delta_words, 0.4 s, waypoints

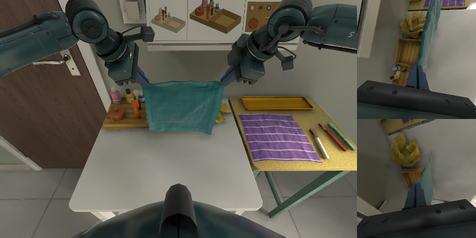R 140 266 419, -30 87 39, -1 40 -92, 2. L -103 269 417, 31 87 38, 1 39 -92, 2. Base. Head 0 46. Camera 538, 0 72 70, 100 0 0

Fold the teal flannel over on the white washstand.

R left 6 up 16 tipaway 0 close 2 L left 6 up 16 tipaway 0 close 2 B501500500
